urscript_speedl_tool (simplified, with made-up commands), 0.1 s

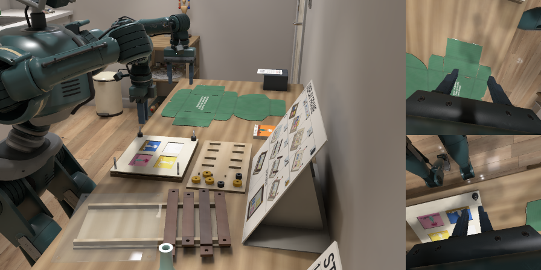R -195 497 1274, 0 100 1, 17 -1 99, 23. L -82 432 1492, 0 100 0, -99 0 17, 67. Base. Camera 588, 0 40 92, 100 0 0

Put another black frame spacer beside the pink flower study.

right: speedl(in_tool([-0.197, -0.110, -0.006, 0.00, 0.00, 0.00]), a=5)
right: rq_move(202)
left: speedl(in_tool([0.000, 0.000, 0.000, 0.00, 0.00, 0.00]), a=5)
left: rq_move(100)
set_base([0.000, 0.000, 0.00])
